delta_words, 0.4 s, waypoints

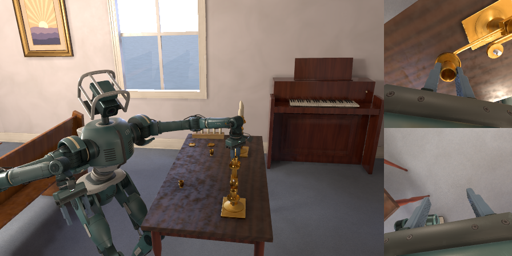R -453 701 971, 31 91 -27, -64 -1 -77, 73. L 213 725 1488, 0 100 0, -77 0 -64, 29. Base. Camera 930, -1 34 94, 100 3 0

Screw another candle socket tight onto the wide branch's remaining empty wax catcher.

R right 0 L left 1 near 1 cw 51 close 29 B500500500
